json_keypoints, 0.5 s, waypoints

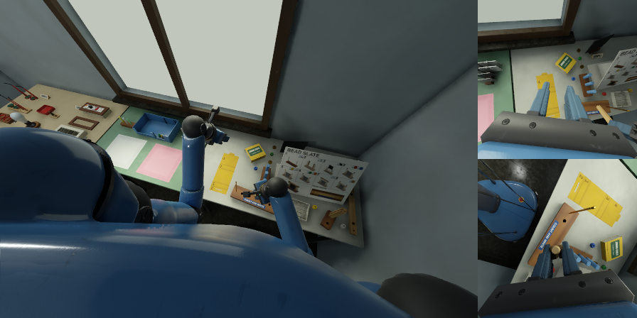R 347 5 222, 12 26 -96, 76 59 26, 21. L 509 219 392, 54 -19 -82, -33 -94 0, 32. Base. Camera 94 19 974, 48 14 -87, 29 -96 0
{"right": {"points": [332.3, -26.3, 337.2, 331.6, -7.6, 216.9, 363.0, 16.9, 227.6]}, "left": {"points": [444.6, 241.3, 491.0, 500.8, 194.6, 392.4, 517.7, 243.3, 392.4]}, "base": [0.0, 0.0, 0.000]}

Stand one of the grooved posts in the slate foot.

{"right": {"points": [372.4, 10.1, 292.6, 369.8, 65.3, 185.6, 389.5, 67.1, 187.9]}, "left": {"points": [444.8, 241.2, 491.0, 501.0, 194.5, 392.3, 517.9, 243.2, 392.3]}, "base": [0.0, 0.1, 0.000]}
